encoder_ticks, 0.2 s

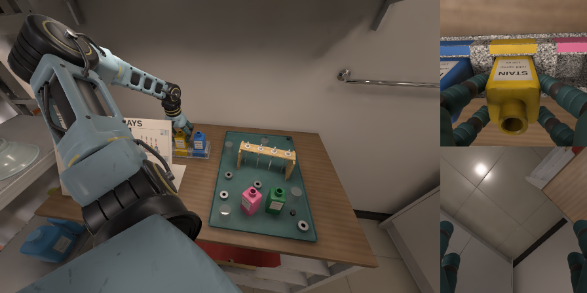R joints 124 31 -110 72 -63 98 128, 536 -189 309, 0 0 -100, 0 100 0, 112, tips 19 -66 131, 19 66 131, -19 66 131, -19 -66 131. L joints 15 124 -58 97 -56 46 111, 287 633 89, 10 9 -99, -73 68 -1, 43, tips 19 29 130, 19 -30 131, -19 -29 131, -19 29 131. Torso joints 677. Base. Head 55 43. Camera 100 68 562, 42 60 -68, 82 -58 0
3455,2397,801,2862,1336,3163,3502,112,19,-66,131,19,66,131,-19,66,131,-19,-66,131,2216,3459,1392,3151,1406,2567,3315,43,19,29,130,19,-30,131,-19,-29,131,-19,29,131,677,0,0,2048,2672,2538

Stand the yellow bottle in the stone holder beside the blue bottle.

3455,2396,801,2862,1336,3163,3502,112,19,-66,131,19,66,131,-19,66,131,-19,-66,131,2217,3460,1392,3152,1407,2568,3314,27,19,19,129,19,-13,127,-19,-12,126,-19,13,127,677,0,0,2048,2672,2538
